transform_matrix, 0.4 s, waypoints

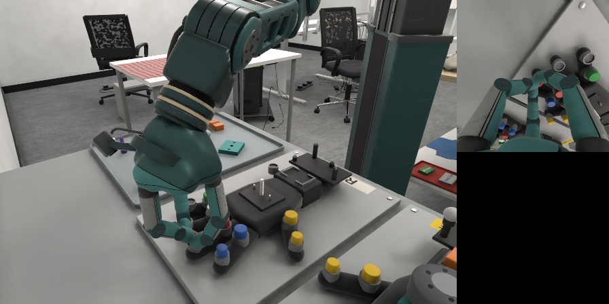R 305 564 58, 0 0 -100, -64 -77 0, 3, tips 0 3 145, 11 6 152, -11 6 151. Base. Camera 211 845 332, 12 -88 -47, -99 -12 -3
matrix: 0.768 -0.640 0.004 0.305 -0.640 -0.768 0.002 0.564 0.002 -0.004 -1.000 0.058; gripper: 0.003; thumb: 0.000 0.003 0.145; index: 0.011 0.006 0.152; middle: -0.011 0.006 0.151
base: 0.000 0.000 0.000

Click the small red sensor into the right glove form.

matrix: 0.768 -0.640 0.004 0.305 -0.640 -0.768 0.000 0.564 0.003 -0.003 -1.000 0.055; gripper: 0.002; thumb: 0.000 0.006 0.143; index: -0.009 -0.006 0.138; middle: 0.008 -0.005 0.138
